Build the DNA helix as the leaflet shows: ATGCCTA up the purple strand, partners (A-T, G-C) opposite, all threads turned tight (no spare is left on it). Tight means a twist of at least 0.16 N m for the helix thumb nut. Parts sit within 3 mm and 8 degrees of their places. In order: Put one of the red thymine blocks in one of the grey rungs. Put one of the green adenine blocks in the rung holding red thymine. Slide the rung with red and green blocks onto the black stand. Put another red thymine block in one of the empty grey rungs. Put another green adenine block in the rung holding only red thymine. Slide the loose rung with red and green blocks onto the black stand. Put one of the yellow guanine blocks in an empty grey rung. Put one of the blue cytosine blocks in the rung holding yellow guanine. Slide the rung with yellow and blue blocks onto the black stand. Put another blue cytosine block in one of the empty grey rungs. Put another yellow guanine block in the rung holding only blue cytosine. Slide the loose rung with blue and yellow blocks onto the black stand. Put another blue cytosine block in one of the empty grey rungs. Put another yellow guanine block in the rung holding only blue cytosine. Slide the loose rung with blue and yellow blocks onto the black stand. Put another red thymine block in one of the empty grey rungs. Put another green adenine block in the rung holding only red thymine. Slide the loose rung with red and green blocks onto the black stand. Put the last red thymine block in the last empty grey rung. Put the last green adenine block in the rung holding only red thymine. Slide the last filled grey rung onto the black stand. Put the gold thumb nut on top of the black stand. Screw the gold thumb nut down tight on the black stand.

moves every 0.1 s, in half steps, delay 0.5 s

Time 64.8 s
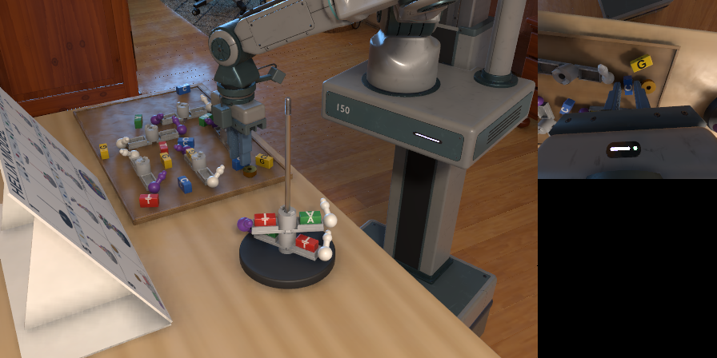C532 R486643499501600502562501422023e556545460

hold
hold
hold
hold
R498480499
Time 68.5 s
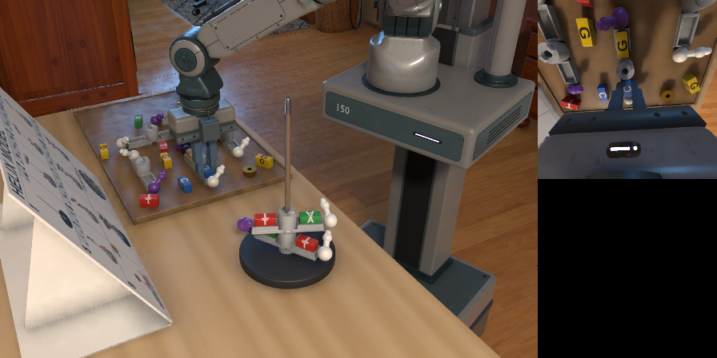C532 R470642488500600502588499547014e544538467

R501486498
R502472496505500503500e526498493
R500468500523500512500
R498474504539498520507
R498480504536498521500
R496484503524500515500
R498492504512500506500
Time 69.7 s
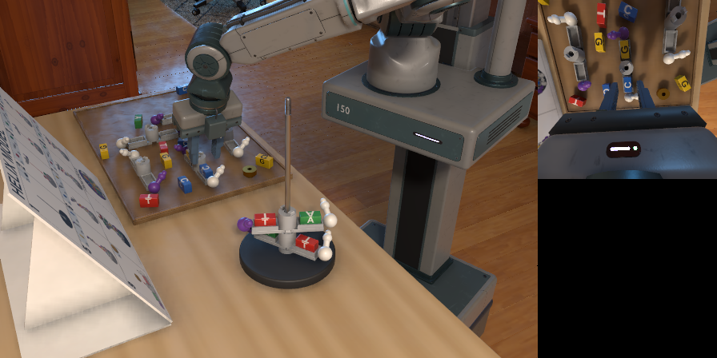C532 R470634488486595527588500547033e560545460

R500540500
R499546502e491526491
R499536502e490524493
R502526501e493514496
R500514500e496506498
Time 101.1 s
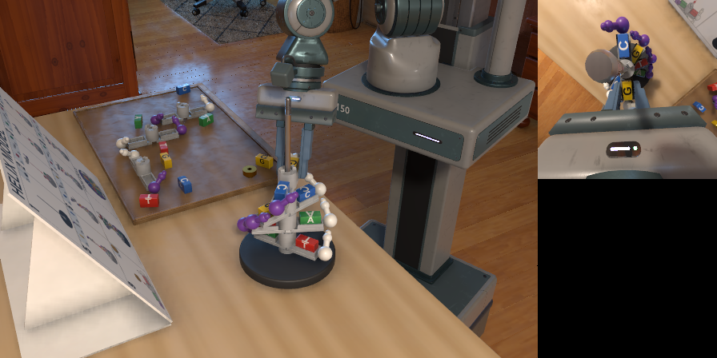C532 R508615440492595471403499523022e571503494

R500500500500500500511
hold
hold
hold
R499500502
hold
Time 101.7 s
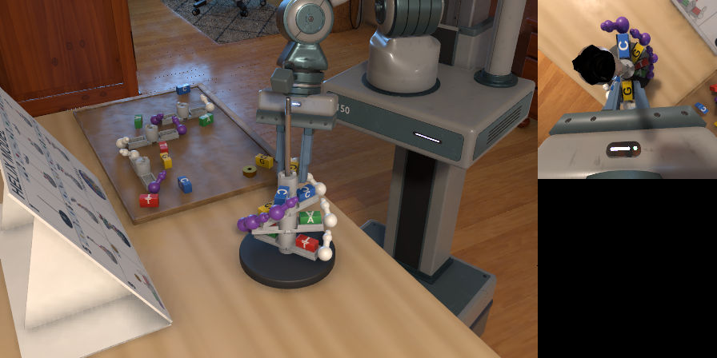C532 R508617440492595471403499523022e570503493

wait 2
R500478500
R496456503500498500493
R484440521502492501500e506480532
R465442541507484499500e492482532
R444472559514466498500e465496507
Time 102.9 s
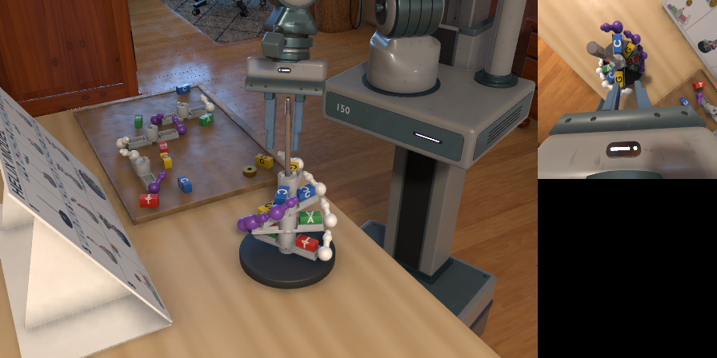C532 R503605446494596473401498514026e571499499

R419554557512468506500e438538472
R420558553505486503500e431540480
R427566550e427542485
R437568544499500502500e431542489
R455554531
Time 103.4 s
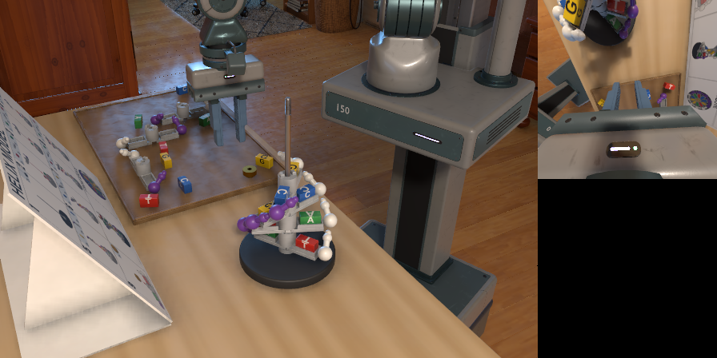C532 R482614464501600497409500459026e553506491

R475538518
R489520508
hold
hold
hold
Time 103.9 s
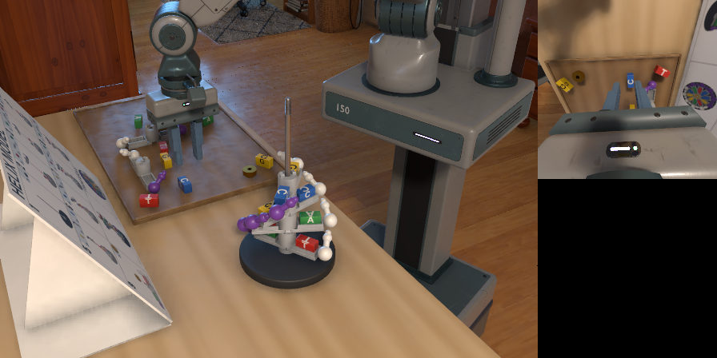C532 R463631478500600501414501449026e535518486

hold
R503516499
R504534500
R503540499
R500532500
R500520500
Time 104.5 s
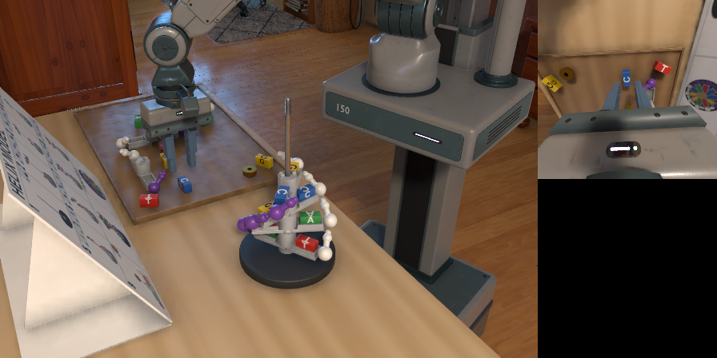C532 R461635480500600500414500449026e530521486

R500512500
R500506500
hold
hold
R500498500501500498474
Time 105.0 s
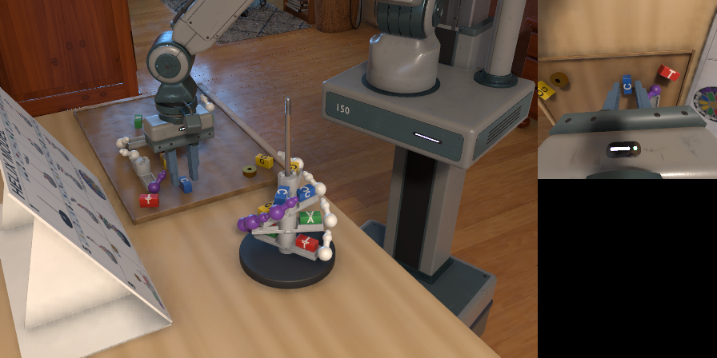C532 R461642480500600500414500449026e528524484

hold
R500500500
hold
hold
hold
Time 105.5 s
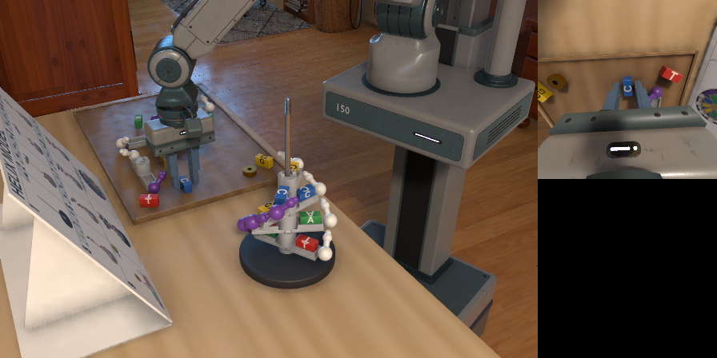C532 R461644480500600500414500449026e527525484

R500482500
R497460501e518482505
R485436503500502500500e518478509
R468430506500504500500e506482514
R442458512500506500500e477504510
R425496518500506500500e450530505
R434516513500504500500e452536502
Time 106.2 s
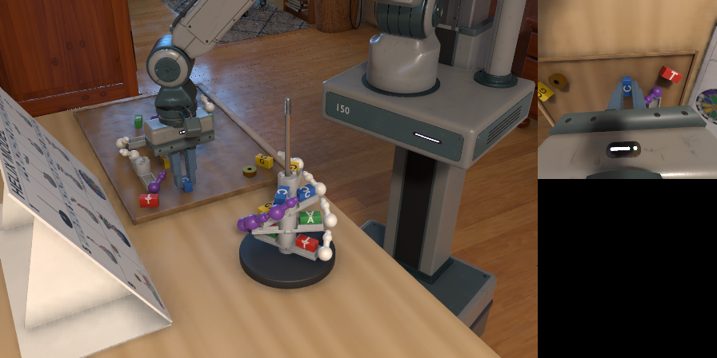C532 R461642479500600501414501449014e527524484

R457514509
R482506504
hold
hold
R500500500
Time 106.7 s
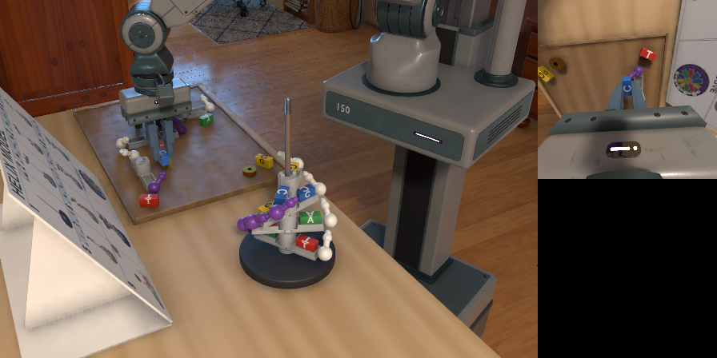C532 R450631482500600501412501453014e524524486

hold
hold
hold
R499520502500502500500
R497540501
R497544501
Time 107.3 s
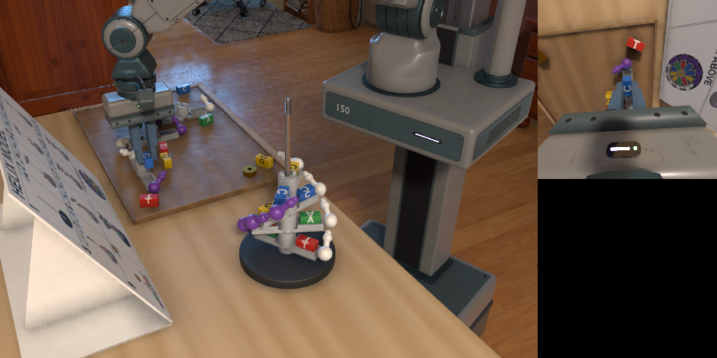C532 R444633483500600501411500453014e520527487

R500532500
R503520499
R500512500
hold
hold
hold
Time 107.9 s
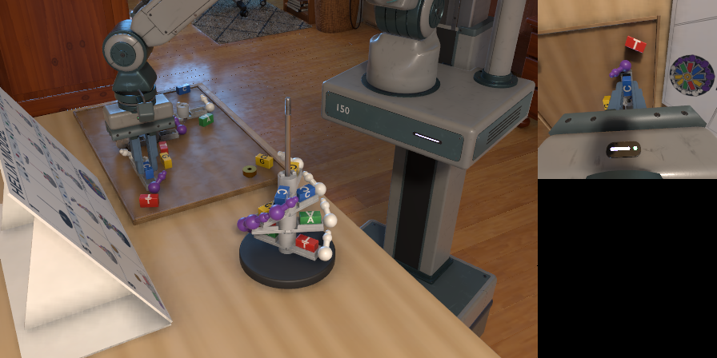C532 R444639483500600501411501454014e518531486

R500502500500500500512
hold
hold
hold
hold
hold
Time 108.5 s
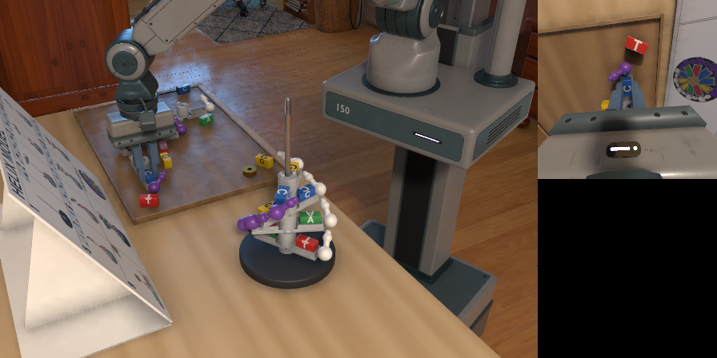C532 R444642483500600501411500454014e517532486

R499484502
R502466505e512484502
R509454527500502500500
R515456549500504500500
R518474566500504500500
R519496571500504500500
R516510556
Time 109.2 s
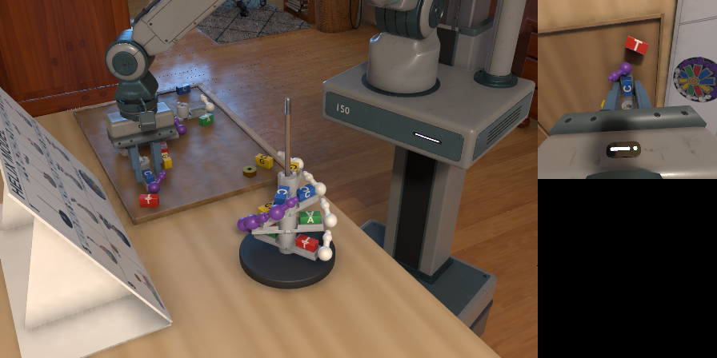C532 R444641484500600501411501454026e517532486

R510510537
R505506516
hold
hold
hold
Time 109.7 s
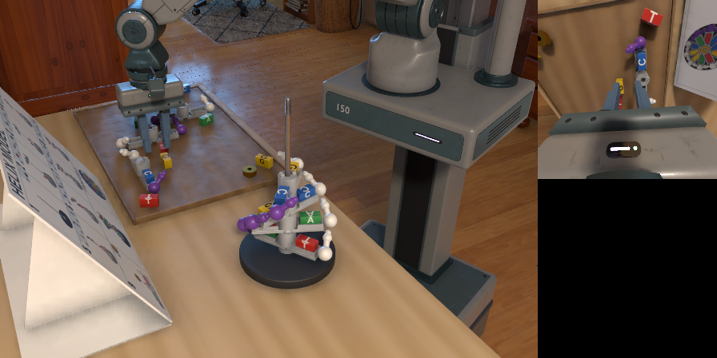C532 R448633496500600500410500457026e520522492

hold
R499518502e495514488
R499534502e487524486
R500538500e484522492
R500532500e487518495
R500522500e490512497
R500514500e494508499
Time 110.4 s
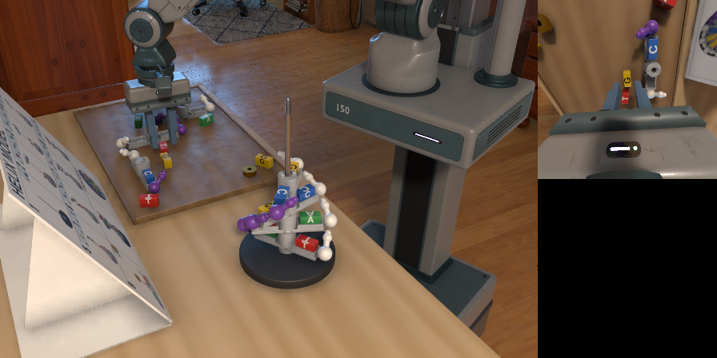C532 R449635501500600500410500457026e519521494

Re498502499
hold
hold
R500500500501500498474
hold
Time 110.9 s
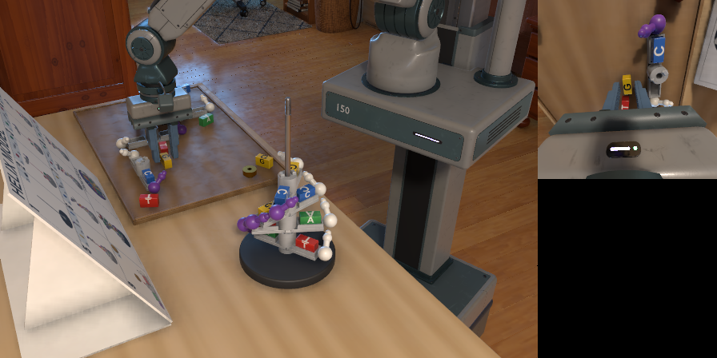C532 R449643501500600501410500457026e516526491

hold
hold
hold
hold
R500484500
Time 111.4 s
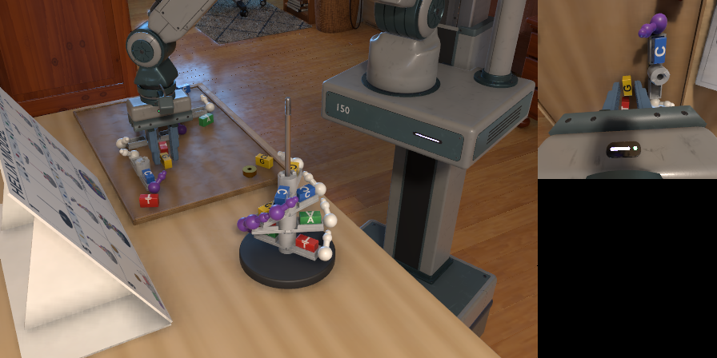C532 R449644502501600501410501457026e516527491

R497466501
R487446500
R473436495500498500500
R454452489500496500500
R443482488500494500500
R451508490
R471516494
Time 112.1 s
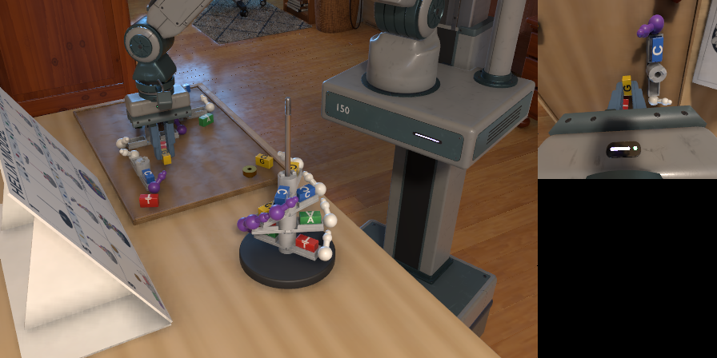C532 R449640502501600501410501457014e517525492

R488510496
hold
hold
hold
hold
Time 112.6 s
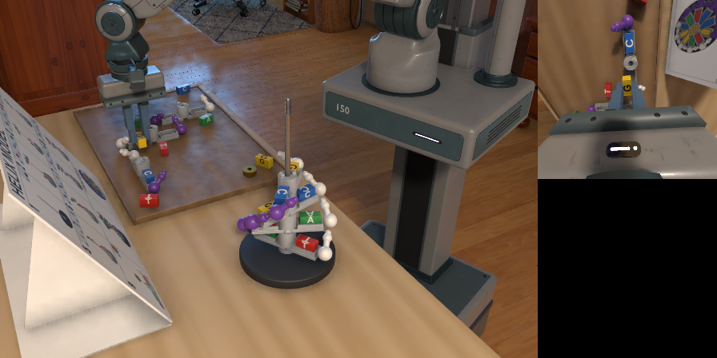C532 R438632499501600501411501454014e513527494

R500522500
R502540501e489522492
R502542501e489522490
R501530498e494514495
R501520498e494510499
R500512500e496506498
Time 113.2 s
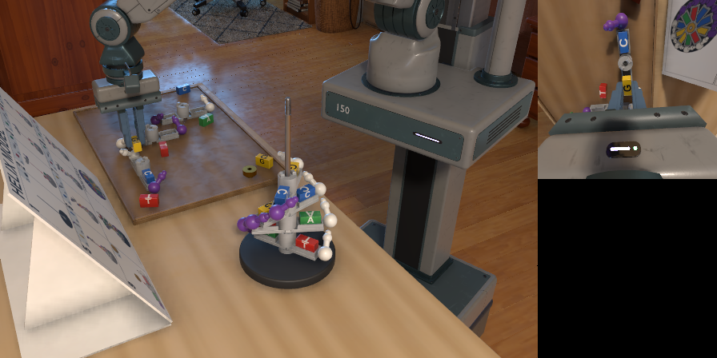C532 R436633499500600501411501454014e512528494

Re498502499
hold
hold
R500502500500500500512
hold
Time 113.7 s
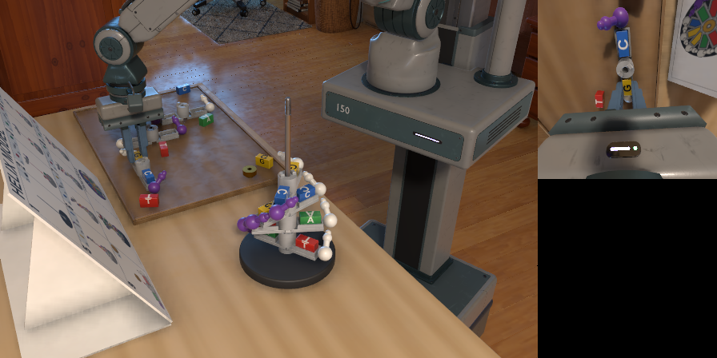C532 R436642499500600501411501454014e509533492

hold
hold
hold
hold
R499486502
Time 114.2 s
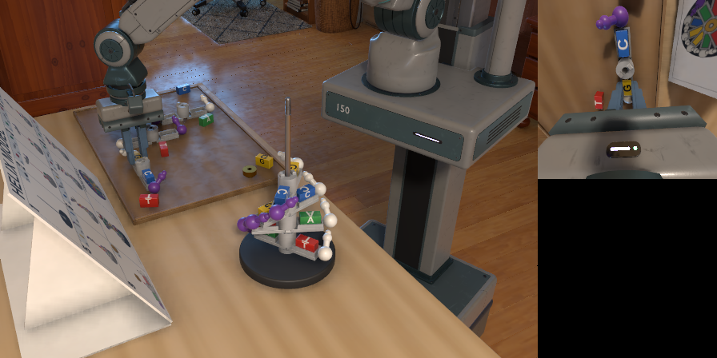C532 R436642499500600501411501454025e509533492

R498472504495500497500
R503470499477500488500
R503474495461500480507
R501478494463498481500
R501482494472498488500e474498541
R503490495485500494500
R501496498495500497500
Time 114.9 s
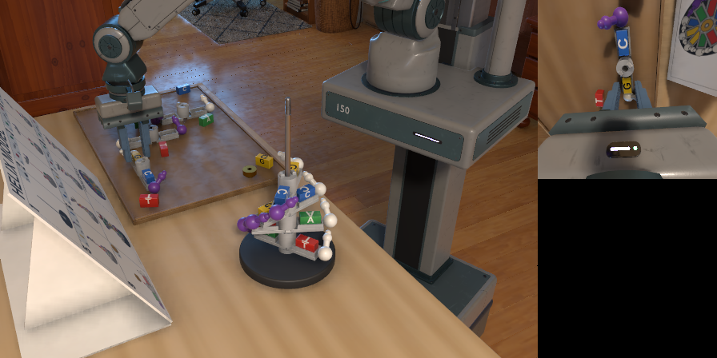C532 R436640499501600499411501454026e509531493

hold
hold
hold
R501522503
R501540503500502500500
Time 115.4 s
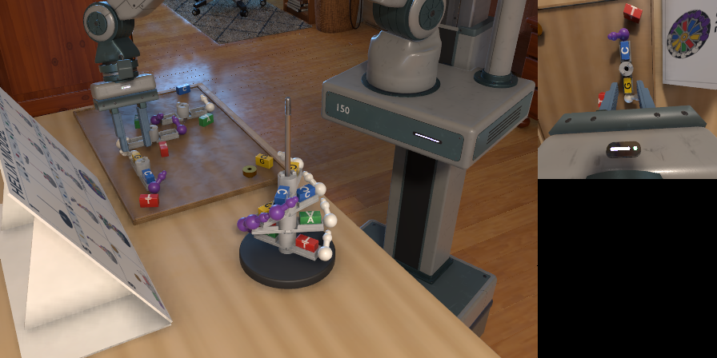C532 R437635498514596474411500454033e502529506

R500544500
R500536500
R500526500
R500516500
hold
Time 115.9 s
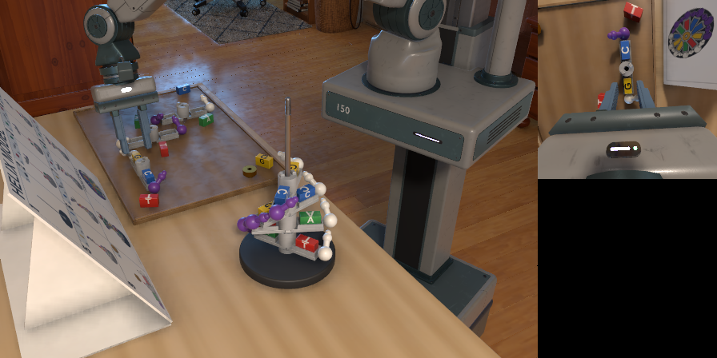C532 R437638498514595473411500454033e501530506

hold
R500500500498500499467
hold
hold
hold
